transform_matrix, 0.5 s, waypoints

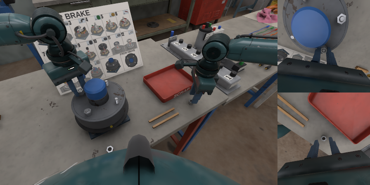R 447 -215 45, -1 -1 -100, 99 -10 -1, 34. L 413 197 117, 0 0 -100, -67 74 0, 18. Base. Camera 108 0 449, 66 0 -75, 0 -100 0
right matrix: 0.103 0.995 -0.007 0.447 0.995 -0.103 -0.007 -0.215 -0.008 -0.006 -1.000 0.045; gripper: 0.034
left matrix: -0.742 -0.670 -0.003 0.413 -0.670 0.742 0.003 0.197 0.000 0.004 -1.000 0.117; gripper: 0.018
base: 0.000 0.000 0.000

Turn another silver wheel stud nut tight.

right matrix: 0.107 0.994 -0.005 0.447 0.994 -0.107 -0.007 -0.215 -0.008 -0.004 -1.000 0.046
left matrix: -0.935 0.354 0.000 0.412 0.354 0.935 -0.001 0.196 0.000 -0.001 -1.000 0.117; gripper: 0.013
base: 0.000 0.000 0.001
